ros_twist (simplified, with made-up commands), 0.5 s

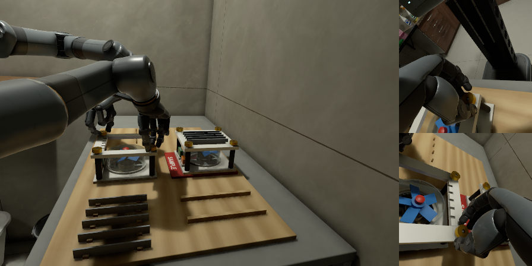R 539 44 937, 1 -1 -100, 49 87 -1, 25, tips 17 26 124, 25 68 124, 6 67 124, -13 41 61. L 394 184 937, 0 1 -100, 75 66 1, 24, tips 17 -27 123, 25 -67 124, 6 -67 124, -13 -40 61. Base. Camera 500 -567 1171, 26 92 -31, 97 -25 7

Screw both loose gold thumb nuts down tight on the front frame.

right_twist: {linear: {x: -0.001, y: 0.000, z: -0.003}, angular: {x: 0.01, y: 0.01, z: 1.16}}
right_gripper: {position: 0.003}
right_thumb: {thumb_x: 0.000, thumb_y: 0.013, thumb_z: -0.001}
right_index: {index_x: 0.001, index_y: -0.008, index_z: 0.000}
right_middle: {middle_x: 0.000, middle_y: -0.013, middle_z: 0.000}
right_ring: {ring_x: 0.000, ring_y: 0.000, ring_z: 0.007}
left_twist: {linear: {x: -0.001, y: 0.000, z: -0.004}, angular: {x: 0.00, y: 0.00, z: 1.11}}
left_gripper: {position: 0.018}
left_thumb: {thumb_x: 0.000, thumb_y: -0.002, thumb_z: 0.000}
left_index: {index_x: 0.000, index_y: 0.008, index_z: 0.000}
left_middle: {middle_x: 0.000, middle_y: 0.013, middle_z: 0.000}
left_ring: {ring_x: 0.000, ring_y: -0.001, ring_z: 0.004}
cmd_vel: {linear: {x: 0.000, y: 0.000}, angular: {z: 0.000}}
